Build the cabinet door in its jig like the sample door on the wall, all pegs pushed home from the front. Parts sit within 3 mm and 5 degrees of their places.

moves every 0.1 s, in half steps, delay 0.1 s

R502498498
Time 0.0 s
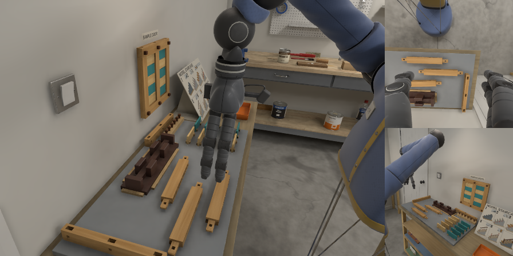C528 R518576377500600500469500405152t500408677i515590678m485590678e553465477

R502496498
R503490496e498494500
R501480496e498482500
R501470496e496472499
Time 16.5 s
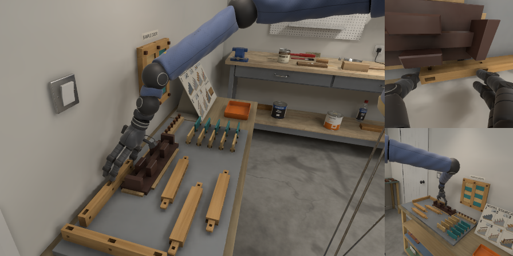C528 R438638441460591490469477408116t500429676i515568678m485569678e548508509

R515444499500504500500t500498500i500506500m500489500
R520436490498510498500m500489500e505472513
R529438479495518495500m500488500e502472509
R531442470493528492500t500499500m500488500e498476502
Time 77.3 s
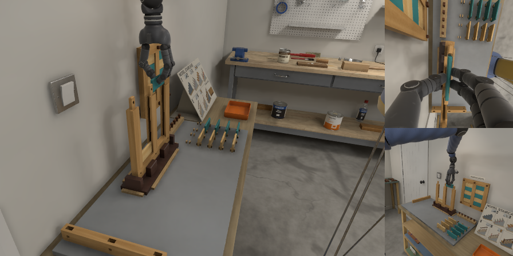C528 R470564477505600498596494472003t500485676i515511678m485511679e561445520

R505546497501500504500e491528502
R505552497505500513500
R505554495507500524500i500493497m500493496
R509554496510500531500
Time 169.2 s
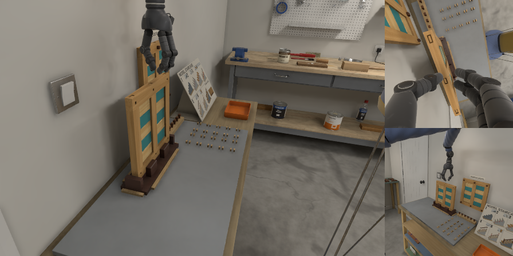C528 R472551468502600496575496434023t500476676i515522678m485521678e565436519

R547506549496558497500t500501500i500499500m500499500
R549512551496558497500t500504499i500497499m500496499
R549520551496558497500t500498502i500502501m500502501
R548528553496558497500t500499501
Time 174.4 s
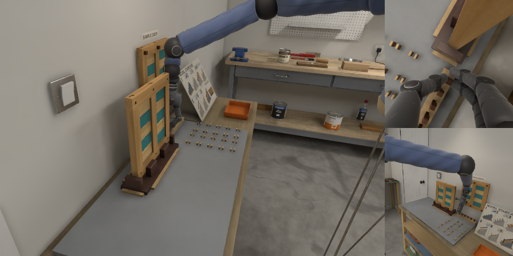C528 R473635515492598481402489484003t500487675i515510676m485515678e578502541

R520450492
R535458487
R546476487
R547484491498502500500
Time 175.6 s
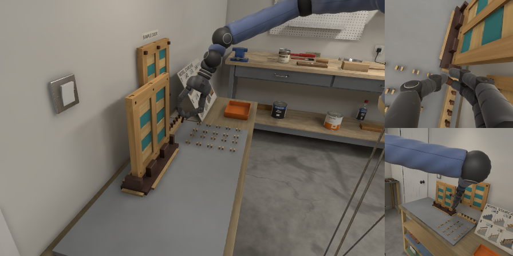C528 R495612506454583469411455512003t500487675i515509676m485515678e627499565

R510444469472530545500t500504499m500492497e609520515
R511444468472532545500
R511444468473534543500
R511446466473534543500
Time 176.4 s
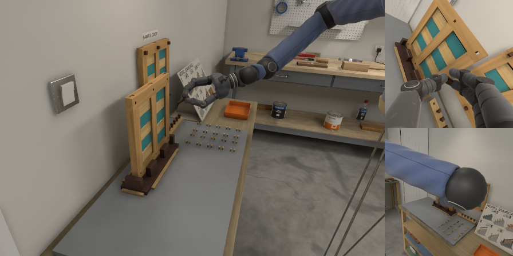C528 R497587492405528484469431565003t500486676i515509676m485515678e656512567

R507456467481536541500e441600467
R507460469481538541500
R504462470483538541500t500503499
R499464473486536540500i500500501m500493498
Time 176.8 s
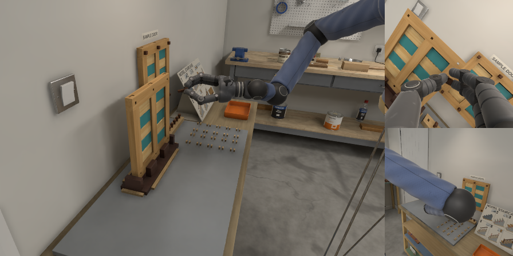C528 R498577487400500507506438579003t500486676i515509676m485515678e646531561

R488472481487532534500i500501501m500494498
R473482490491524525500t500502499e456600436
R465490499495514515500e481570455
R471496504t500501500i500501501m500495498e495540474
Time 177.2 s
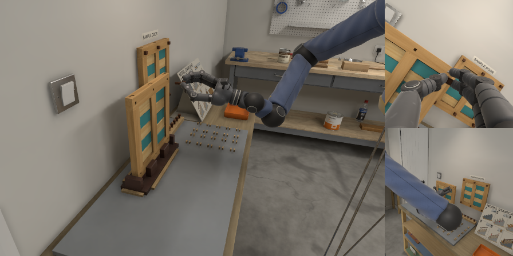C528 R494571485405481526532449580004t500486676i515510677m485515678e634555548

R483496503e500516490
R494496501i500501500
Rt500502499i500501500m500496499
Rm500497499
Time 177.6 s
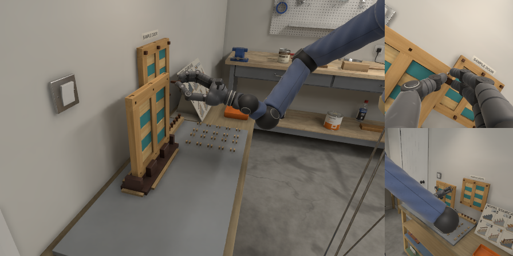C528 R491571486406480527534450580005t500485677i515511677m485514678e633560545

Ri500501500
hold
hold
R501496496500500502500t500503499m500496498e507506497
R499494496497500504500t500504499i500499500m500495498e511512494
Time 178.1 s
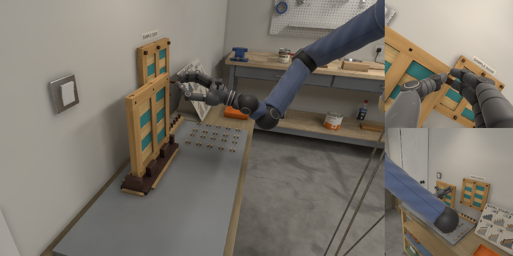C528 R491571486406480527534450580006t500485677i515512677m485514678e633560545

R498490498493500503500e513512495
R496488499493500503500e513510497
R494490499495498503500e511508496
R492492498495498503500t500503499m500496499e511510496
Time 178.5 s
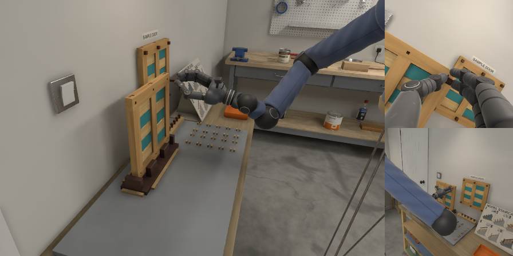C528 R490570486406479528535454581005t500485677i515511677m485514678e635563543

R489494502t500502499e509510494
R485496501i500501500e507508495
R483496503t500501499
R483496503m500497499
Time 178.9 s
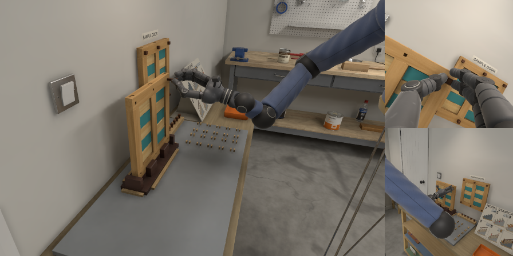C528 R488569486407478528535456583005t500485677i515511677m485515678e636566542

R485496503
R491496502t500503499i500499500m500496498
Rt500505499m500495498
Rt500505498i500498499
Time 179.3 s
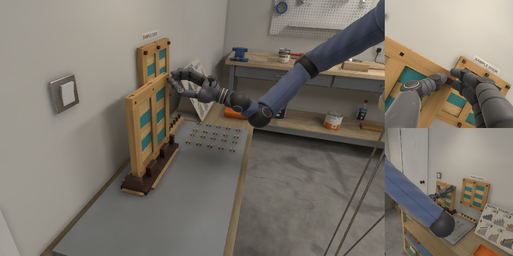C528 R484569488407478528535456583006t500485676i515511677m485514678e635566541

R501498496m500495498
R501498496t500504499i500499500
Rt500503499
hold
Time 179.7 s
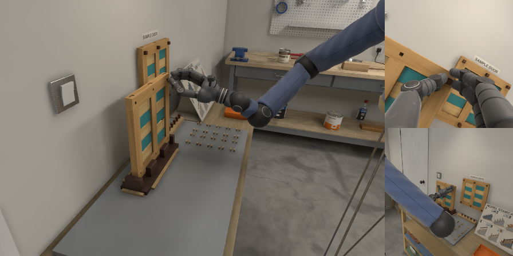C528 R484569488406478528535456583004t500486676i515510676m485515678e635566541

Rt500502499m500497499
Rt500500499m500501500
Rt500498500i500502500m500502500
Rt500497500i500504500m500503500
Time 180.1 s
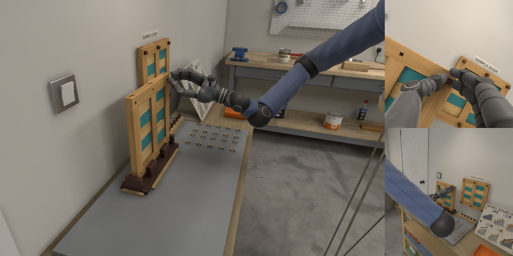C528 R484569488406478528535456583005t500485676i515510677m485515678e635566541

Rt500496500i500505500m500504500
Rt500495500i500507500m500504500
Rt500496500i500506501
Ri500505501
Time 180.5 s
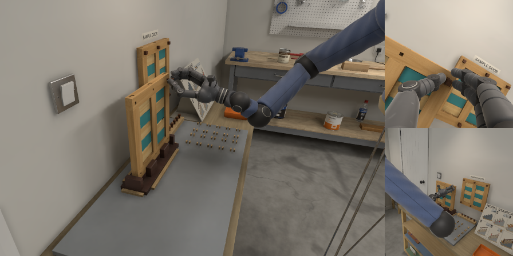C528 R484569488406478528535456583013t500481676i515515677m485519678e635566541

Ri500503501
Rt500499500
hold
Ri500501500
R507496495
R518496492
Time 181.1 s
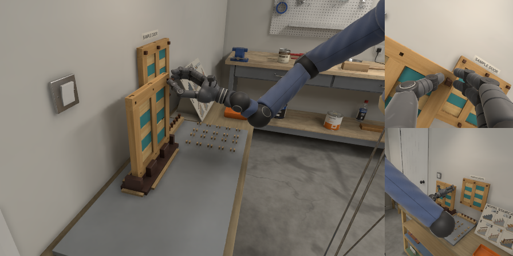C528 R484569488406478528535456583020t500478676i515520678m485521678e635566541

R537498487
R557500483500496498500
R555506489504488491500e551454541
R539514500510476482500
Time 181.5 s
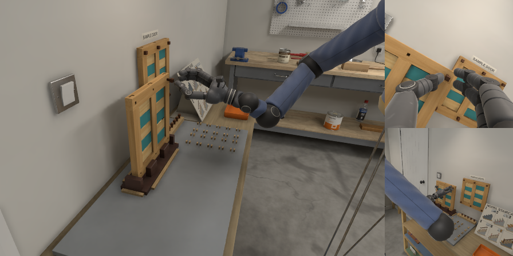C528 R493570485405480526532455583020t500478676i515520678m485521678e640565542

R518520512514468474500
R504526521514464470500
R495530525515460466500
R492534529518458463500
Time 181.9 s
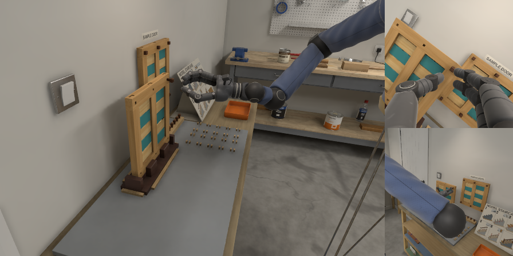C528 R495575488400497503504444583020t500478676i515520678m485521678e652544556

R491540533520456461500
R490548537522456462500
R489552543525456460500
R486558546527458461500
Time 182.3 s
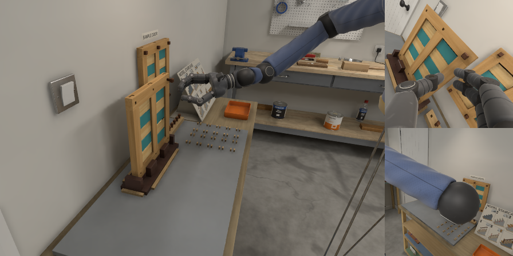C528 R493586494406524475465436568020t500478676i515520678m485521678e660522565

R484560548531462461500e461458508
R484562546534464462500
R483560543537466461500
R484560539537470459500
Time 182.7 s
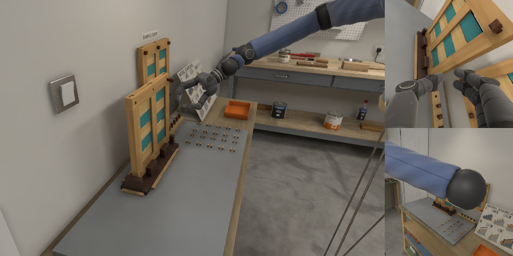C528 R491601504426554460433437539020t500478676i515520678m485521678e654513567

R484554538539474459500
R485548534539478459500
R484544527540480457500e365478474
R483540523540480455500
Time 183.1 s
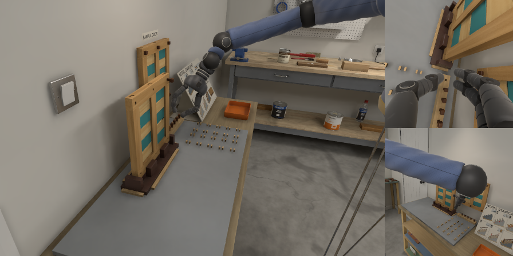C528 R488614513453582467412453510020t500478676i515520678m485521678e634511565

R483536521542482456500
R486534518540484457500
R482532517537486461500
R474530515529490467500
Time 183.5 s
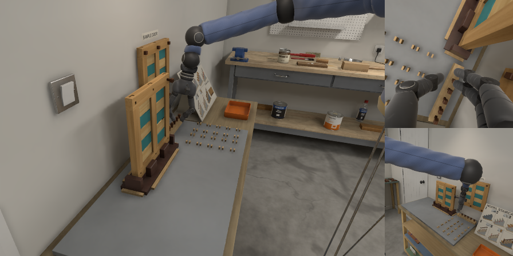C528 R486624519484598487402482488020t500478676i515520678m485521678e604506556

R469528512523494476500
R471520510515496487500
R476512505
hold
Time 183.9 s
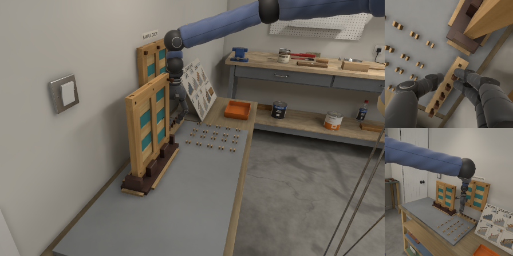C528 R480629523499600499402499483020t500478676i515520678m485521678e583506544

hold
hold
R499498496
hold
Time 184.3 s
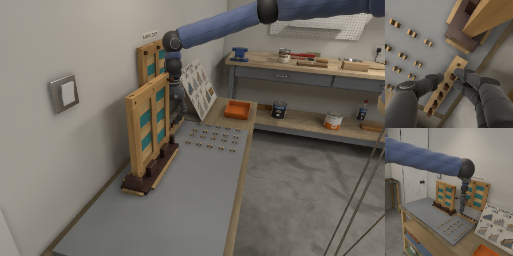C528 R479630523498600500402499483020t500478676i515520678m485521678e580506542

R498500498
R496502499
R492506500e482504486
R487512501
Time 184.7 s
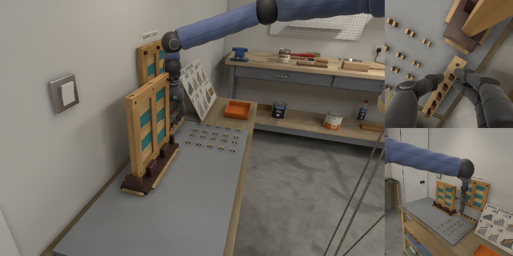C528 R478631523499600500402499483020t500478676i515520678m485521678e580507542

R490518500
R496524497t500501500i500499500m500498500
R498520498t500504500i500495500m500495500
R500516498502500502500m500495500
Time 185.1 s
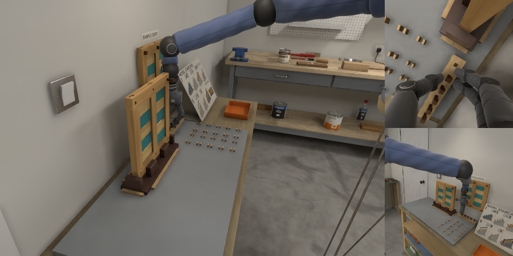C528 R476636523499600500402499483019t500478676i515520678m485520678e577509539

R502508498t500504500i500495500m500495500
Rt500504500i500496500m500496500
Rt500501499i500499499m500498499
Rt500504499i500497499m500496499
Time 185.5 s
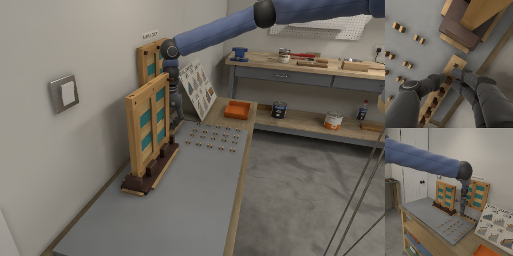C528 R476638523498600501402498483009t500483676i515514678m485515678e577510539

Rt500507497i500495498m500494497
Rm500494498
Rm500494498
R501488496m500493498
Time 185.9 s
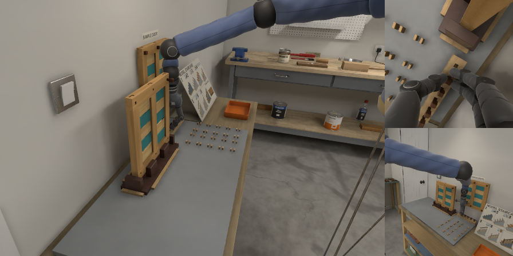C528 R476638523498600501402498483004t500486675i515510676m485514678e577510539

R501476496
R502460498i500499500
R502448498
R514446493
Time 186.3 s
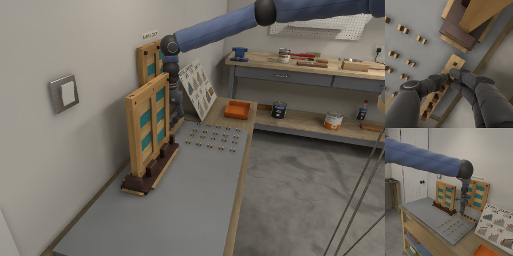C528 R476632523498600501402498483003t500486675i515509676m485514678e578508540

R531456486e519478518
R543470489
R543482491
R553486489496502501500
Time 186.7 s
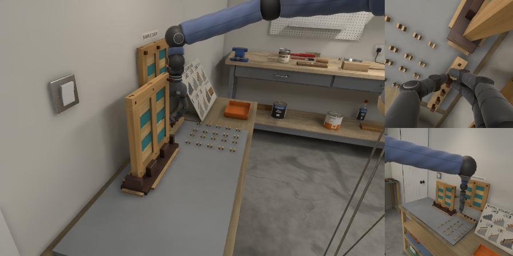C528 R483624522497600501402497483003t500486675i515509676m485514678e583503545

R567482481493502505500
R562476476485506515500
R541472468474510525500
R520466461466514534500e618514549
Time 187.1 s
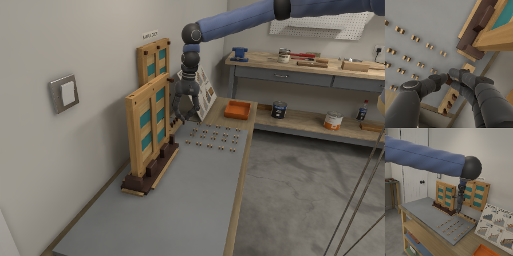C528 R495621517489599494402488487003t500486675i515508676m485514678e599503554

R505462454464516537500e624514544
R498458451461518539500e619520535
R497456444461520539500
R496450440461522539500
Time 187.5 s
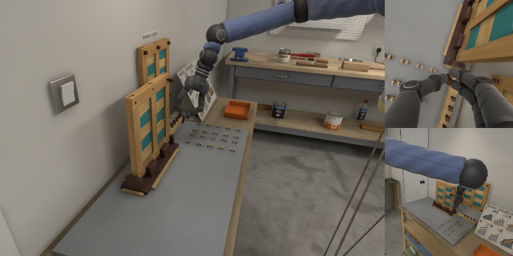C528 R495613507462588473408462505003t500486675i515508676m485514678e624506563

R498446432462524537500
R497440426462528537500
R494438419464532535500t500504499m500492497
R495436415467536532500e543528499
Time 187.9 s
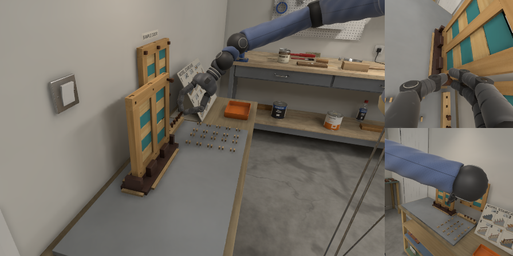C528 R494601492435566462424445534003t500486675i515508676m485514678e643511566

R494434411469538532500e524534495
R494438413473540533500e508548489
R495442417477542532500e490568481
R495450427480542528500e475582474
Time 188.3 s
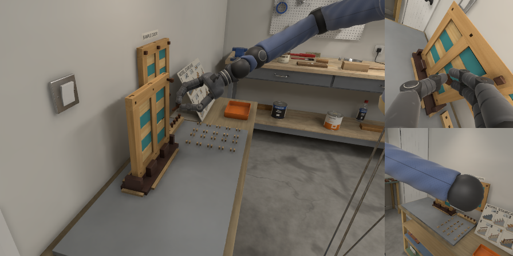C528 R492587474414542473451441564003t500485676i515508676m485514678e648518565

R497458438484540527500e465598464
R497464446488538526500e455612452
R499474455493536525500e451622441
R498478461493534523500
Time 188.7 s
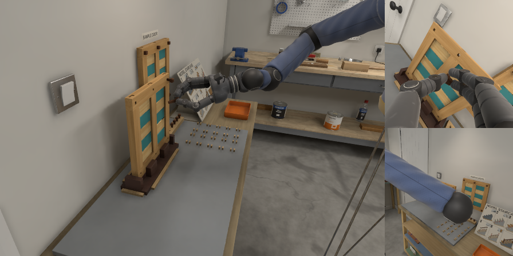C528 R490578462403524495481442580003t500486676i515508676m485514678e641536558

R498480463494532521500t500504499
R495482464496532522500e435628403
R492482468497532522500e429624391
R488484471498532520500e439620383
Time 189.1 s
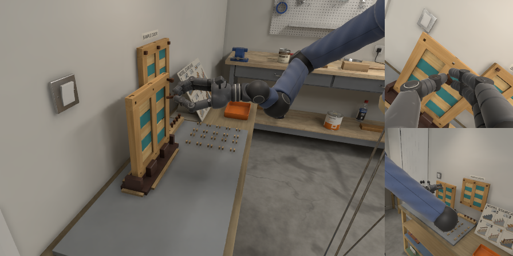C528 R489573456402510514507446584003t500485676i515508676m485514678e628562542

R475488481497528516500e461604392
R465490491498520512500t500503499m500493497e481578414
R467496499501512506500e495548448
R477498503i500501500e501522478
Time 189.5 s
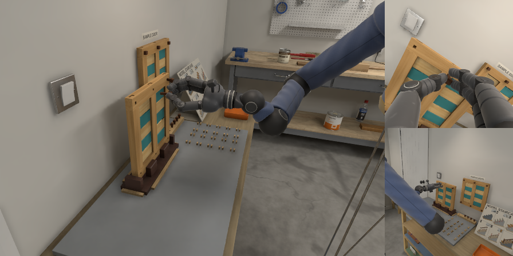C528 R483570453405501530525449582003t500485676i515508676m485514678e620582521

R489498502i500501501m500494498e503506495
Rt500503499
R501496496
hold
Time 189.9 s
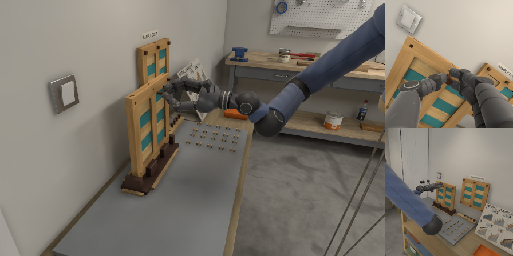C528 R481570454405501531526449582004t500485676i515510677m485514678e620586518

hold
Rt500502499m500495498
R500496498i500501500e508502502
R498494498502500502500e515508497
R498492498e515512495
